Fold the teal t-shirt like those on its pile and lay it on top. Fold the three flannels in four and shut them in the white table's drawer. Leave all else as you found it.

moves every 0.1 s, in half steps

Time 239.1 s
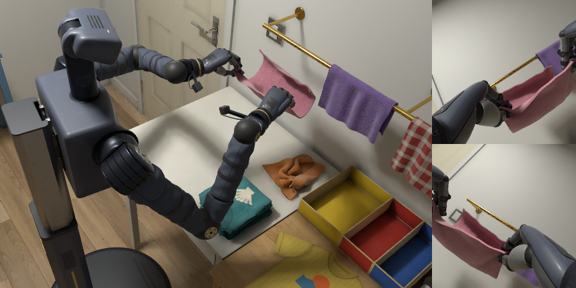C544 R562720522545560566538420547000t515539625i518552626m503548626r487547621l472549609e508778446 L531720560573561530446579471000t516461625i525450626m504452625r488453622l472451609e440739602

R486496483488500512500 L486498483490500513500
hold
hold
hold
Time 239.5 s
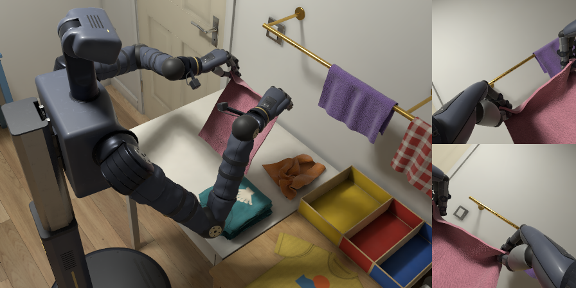C544 R559720519540567562544426551000t515539625i518552626m503548626r487547621l472549609e510776446 L528720557569568526441573467000t516461625i525450626m504452625r488453622l472451609e442737601

hold
hold
hold
B497500499
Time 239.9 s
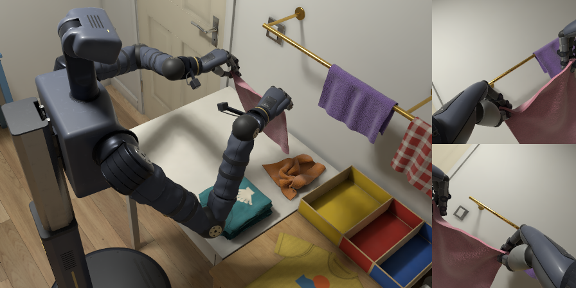C544 R559720519540567562544426552000t515539625i518552626m503548626r487547621l472549609e510776446 L528720557569568526441573467000t516461625i525450626m504452625r488453622l472451609e442737601

R500500500 B487500499
B471500500
B458500500
B451500500
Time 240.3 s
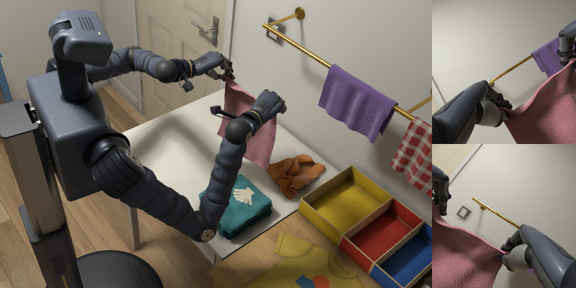C544 R552721515540568562544427552000t515539625i518552626m503548626r487547621l472549609e501776440 L520721553568568526440573467000t516461625i525450626m504452625r488453622l472451609e433737596

B452500500
B460500500
B474500500
hold
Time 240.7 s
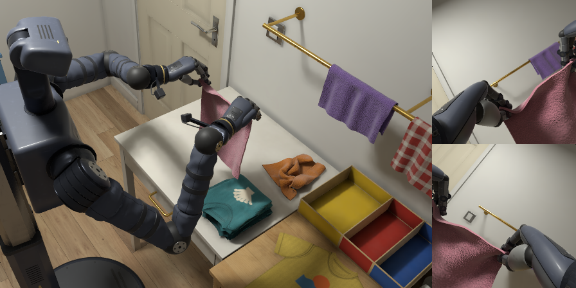C544 R534719504541567562544426551000t515539625i518552626m503548626r487547621l472549609e486776431 L503719542569567526441574467000t516461625i525450626m504452625r488453622l472451609e418737587

hold
hold
hold
hold
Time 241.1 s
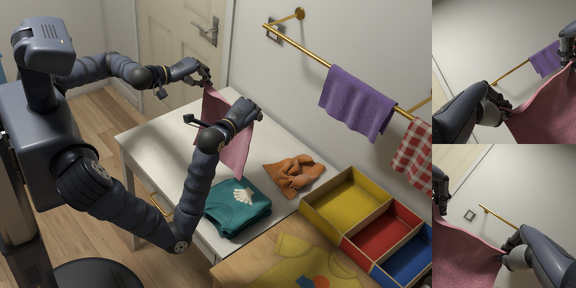C544 R536720505540568562544427552000t515539625i518552626m503548626r487547621l472549609e486776431 L504720543569568526440573467000t516461625i525450626m504452625r488453622l472451609e418737587

hold
hold
hold
hold
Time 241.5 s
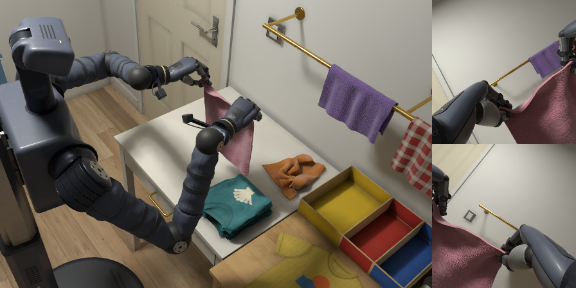C544 R535720505540567562544426552000t515539625i518552626m503548626r487547621l472549609e486776431 L504720543569568526441573467000t516461625i525450626m504452625r488453622l472451609e418737587

hold
hold
E503504
E520524
